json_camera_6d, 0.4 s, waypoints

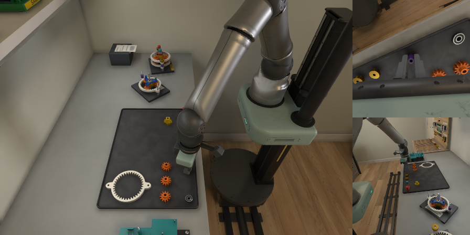R 39 171 734, 0 71 71, -34 66 -67, 12. Base. Camera 662, 1 -71 -71
{"arm": {"position": [0.039, 0.171, 0.734], "rotation": [0.942, 0.240, -0.235, -0.336, 0.663, -0.669], "gripper": 0.012}, "base": [0.000, 0.000, 0.000]}

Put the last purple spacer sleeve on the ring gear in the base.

{"arm": {"position": [0.038, 0.155, 0.722], "rotation": [0.942, 0.240, -0.236, -0.337, 0.662, -0.670], "gripper": 0.000}, "base": [0.000, 0.000, 0.000]}
